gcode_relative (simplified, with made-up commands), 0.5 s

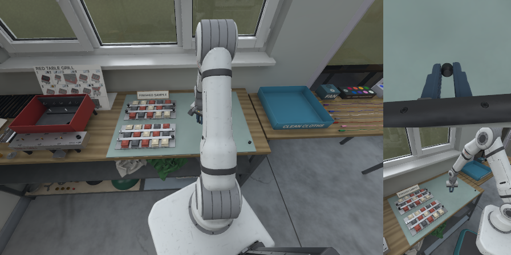R 503 -204 84, 0 -1 -100, 88 48 0, 16. Base. Head -27 52. Camera -9 116 793, 55 -28 -79, -46 -89 0

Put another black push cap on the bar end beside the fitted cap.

G91 G1 X39.7 Y111.2 Z-1.5 A0.0 B-0.1 C-5.7 S9.0
